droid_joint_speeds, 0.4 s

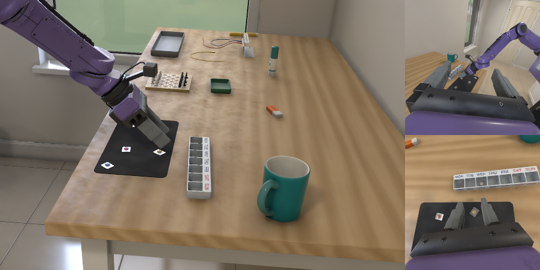R joints 114 -11 37 76 68 44 87, 646 40 45, 67 2 -74, 3 -100 0, 40. L joints 156 75 15 91 36 -82 103, 516 326 301, 27 -96 -7, -96 -26 -2, 94. Torso joints 670. Camera 641 -847 499, 9 89 -45, 100 -8 6

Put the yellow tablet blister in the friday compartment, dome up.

[-0.02, -0.02, 0.00, -0.02, 0.00, 0.02, 0.01, 0.58, 0.00, 0.00, 0.00, 0.00, 0.00, 0.00, 0.00, 0.00, 0.000]
